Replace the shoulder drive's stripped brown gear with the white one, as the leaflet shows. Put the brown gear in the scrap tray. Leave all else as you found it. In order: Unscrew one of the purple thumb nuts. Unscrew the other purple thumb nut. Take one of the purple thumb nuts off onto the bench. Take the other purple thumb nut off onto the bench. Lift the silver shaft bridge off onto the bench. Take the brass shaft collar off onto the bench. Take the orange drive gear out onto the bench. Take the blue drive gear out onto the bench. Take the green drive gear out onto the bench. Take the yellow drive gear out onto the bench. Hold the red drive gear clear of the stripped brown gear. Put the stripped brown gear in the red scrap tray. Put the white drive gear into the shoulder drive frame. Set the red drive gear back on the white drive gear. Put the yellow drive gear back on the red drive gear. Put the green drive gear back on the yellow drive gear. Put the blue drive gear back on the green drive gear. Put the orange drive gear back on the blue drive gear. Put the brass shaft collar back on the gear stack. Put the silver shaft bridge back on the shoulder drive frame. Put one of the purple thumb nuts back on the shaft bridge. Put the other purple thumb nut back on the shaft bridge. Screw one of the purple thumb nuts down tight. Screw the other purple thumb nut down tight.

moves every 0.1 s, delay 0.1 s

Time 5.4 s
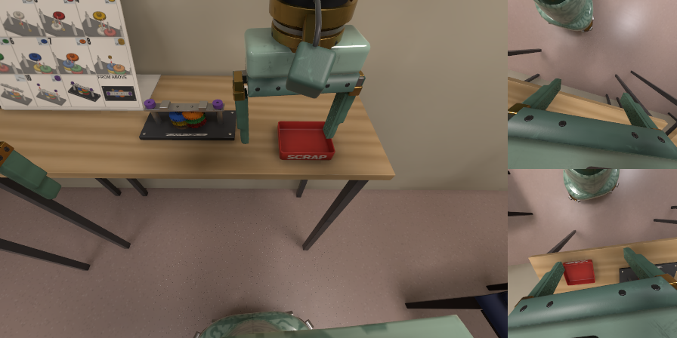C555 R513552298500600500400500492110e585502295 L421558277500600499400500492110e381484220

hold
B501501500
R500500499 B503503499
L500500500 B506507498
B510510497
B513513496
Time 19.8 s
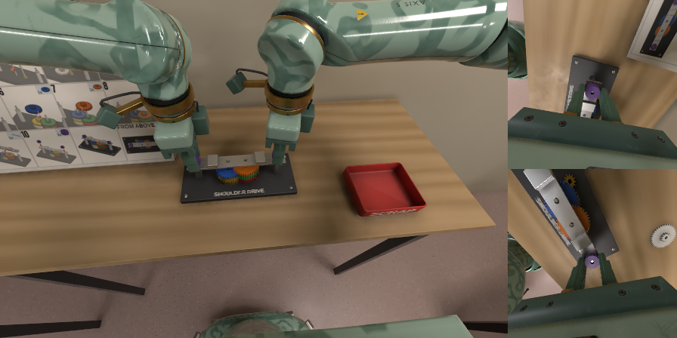C555 R514581312500600500525500597024e584522302 L471582308500600500495500600034e403512284

R500493499500557500500 L500495498500558501500
R500494499500559500500 L500498498500559500500
R499494500500559500500 L499500498500558500500
R500499500500559500500 L499501499500558500500
R500501500500559500500 L500500500500559501500
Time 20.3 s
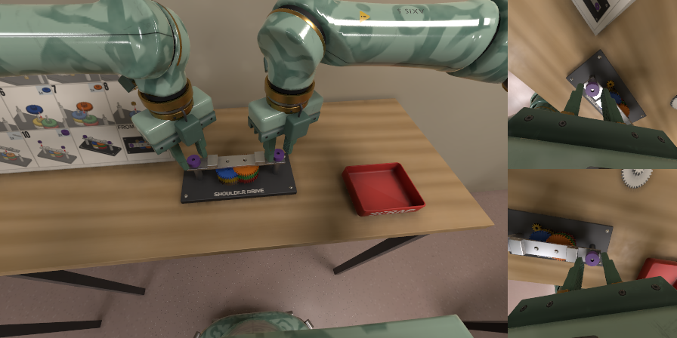C555 R514579312500600500599500513033e585528303 L471581308500600499591500541033e401524286

R500500499500559500500 L500500500501559501500
R500499499500558500500 L500500499501558500500
R499500499499558500500 L499500499500558500500
R499504500499558500500 L499500500500558501500
R500506500500558499500 L500500500500558501500
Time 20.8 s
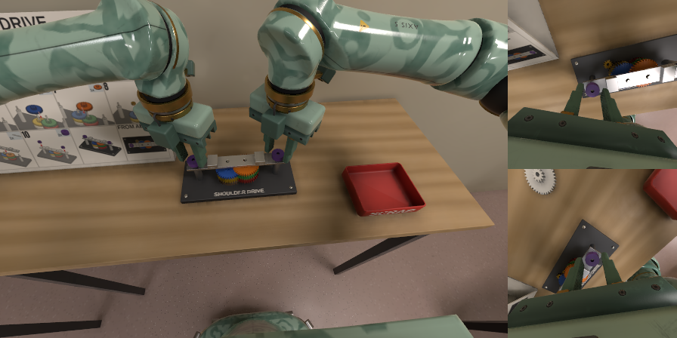C555 R513580313499600500555500417033e584536303 L470581308500600500577500436033e402535287

R501503499500559499500 L500503499500558500500
R500500499500555500500 L500505499500554500500e504527500
R500500500500533500500 L500504500500534500500
R500500500500511500500
hold
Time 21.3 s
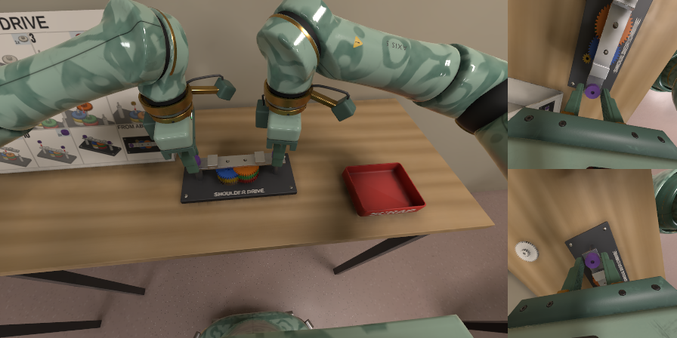C555 R514581313500600500484500401033e583542303 L470582308500600500513500401033e403544287

hold
hold
hold
R500500499500475500482 L500499499500475500483
R500500499500450500500 L500499499500451500500
R500499499500442500500e503487500 L500499499500442500500
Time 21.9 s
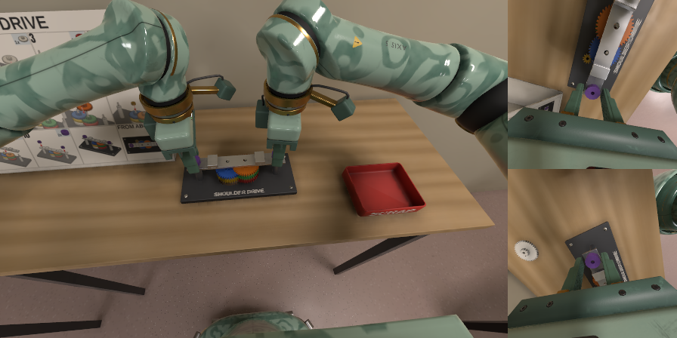C555 R514581313500600500520500402023e583539303 L471583308500600500548500412024e402540287

R500499500500442500500 L500499499500441500500
R500499500500442500500 L501499499500442500500
R500499500501441501500 L501499500500442500500
R500499500501441501500 L501499500500441499490
R500499500500441500500 L501499500500442499500
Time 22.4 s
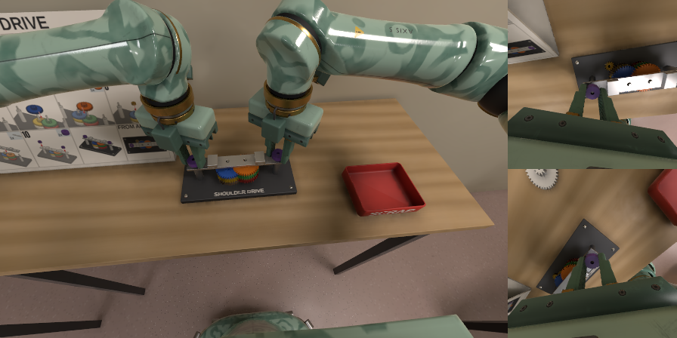C555 R514581312500600500594500465023e584531303 L471583308500600500600500493023e401528287

R500499500500441500500 L501499500500442500500
R500499500500442501500 L501499500500441499500
R500499500500442501500 L501499500500441499500
R500499500500441501500 L501499500500442499500
R500499500500441501500 L501499500501442500500
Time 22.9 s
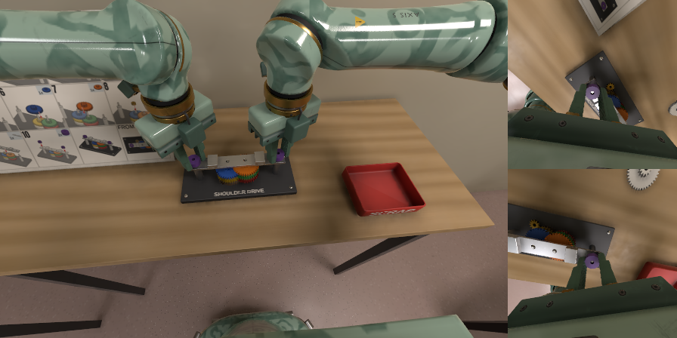C555 R514581312500600500573500569023e584524302 L471583308500600500549500587023e403517285

R500499500500446501500 L501499501501446500500
R500499499500466501500 L501499500500466499500
R500498499500492501510 L501498500500492499510
R500496499500523500500 L501496500501523500500
R500494499500547500500 L501494500501548500500
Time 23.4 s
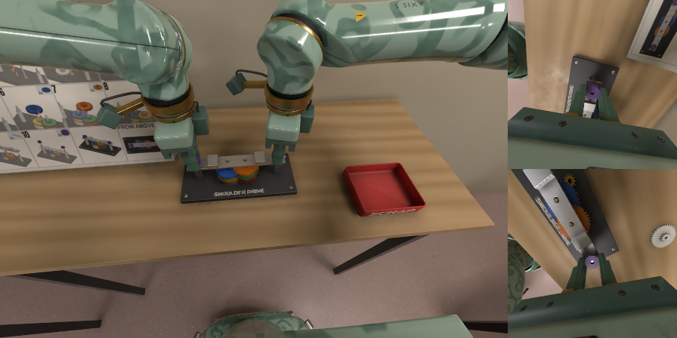C555 R514581312500600500524500597033e584521302 L471582308500600500495500600033e404512284

R500496499500557500500e501513502 L499496499500558500500
R500499500500559500500 L499499499500558500500
R499500500500559500500 L500500499500558501500
R499499500500558500500 L500499499500558501500
R500499499500559500500 L500500499500559500500
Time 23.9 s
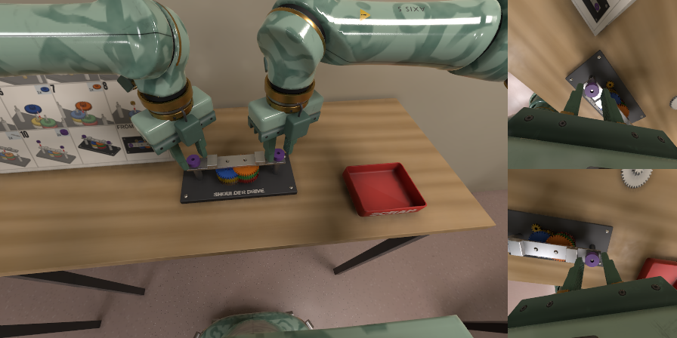C555 R514579312500600500597500524033e585528303 L471580307500600500586500551033e402523286

R500500500500559500500 L499500499500559500500
R500500500500559500500 L499500499500559501500
R500500499500558500500 L500500499500558501500
R500503499500558499500 L500500500500558500500
R500505500500558499500 L499501500500558500500e503525501
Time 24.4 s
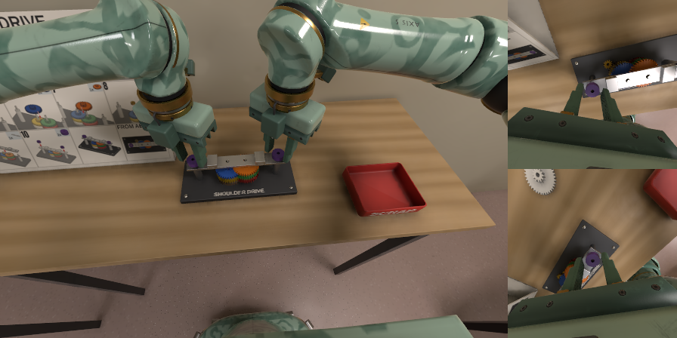C555 R514580312500600500555500416033e584535303 L471580307500600500577500436033e402535287

R500503500500558500500 L499503500500558500500
R500501499500554500500 L500505500500554501500
R500500499500534500500 L500503499500533501500
R500500500500508500482 L500501499500508500482
R500499499500476500500 L501500499500477500500
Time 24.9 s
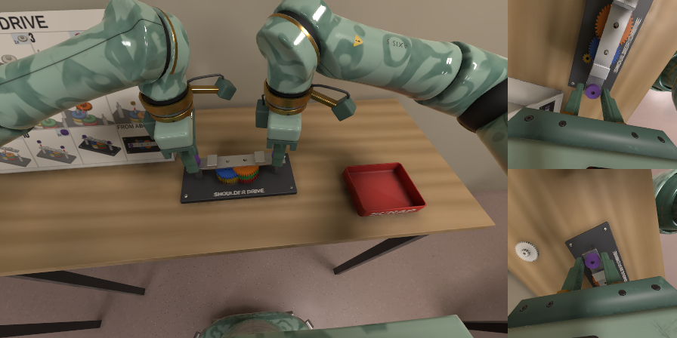C555 R514581312500600500484500401030e583541303 L470582308500600500514500401030e403544287

R500499500500452500500 L501500499501452500500
R500499500500443500500 L501500499501443500500
R500499500500442500500 L501500500500441499500e497482499
R500499500500441500500e501488500 L501500500500441499500
R500499500500441500500 L501499500500441499500
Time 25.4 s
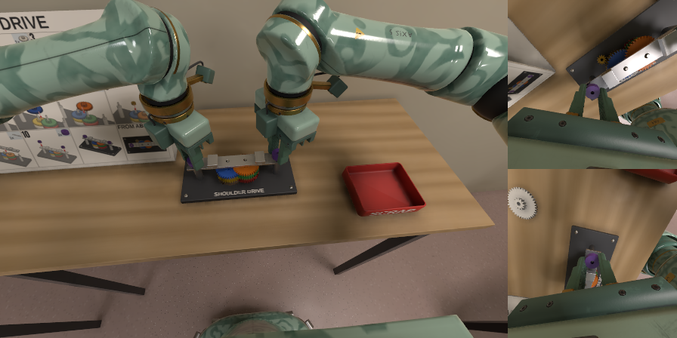C555 R514581312500600500569500428023e584534303 L471582308500600500587500451023e402534287

R500499500500441500500 L501499500500441499500
R500499500500442501500 L501499500500442499500
R500499500500442501500 L501499500500442500500
R500499500500441501500 L501499501500441500500
R500499500500441501500 L501499501501442499500
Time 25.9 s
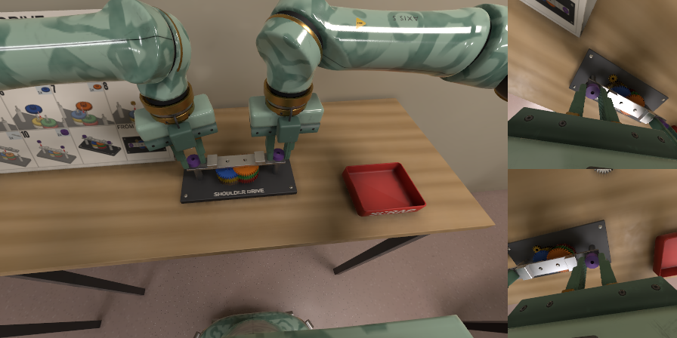C555 R514581312500600500591500541023e584526303 L471582307500600500575501566023e402522286

R500499500500442501500 L501499501501442499500
R501499500500442501500 L500499501500441499500
R501499500500446501500 L500499501500445500500
R501499500500466500500 L500499500500467500500
R501499499500488500500 L500499500500489500500
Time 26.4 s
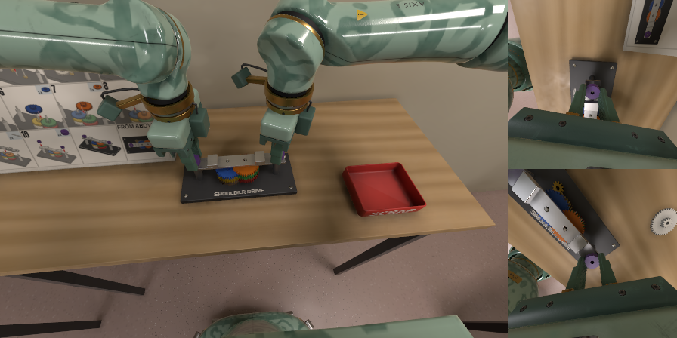C555 R514580312500600500522500598023e584521302 L471582308500600500492500600023e404512284

hold
hold
R500497499500525500510 L500497500500525500510
R500495499500550500500 L500495500500550500500
R500495500500559500500 L500496499500558501500
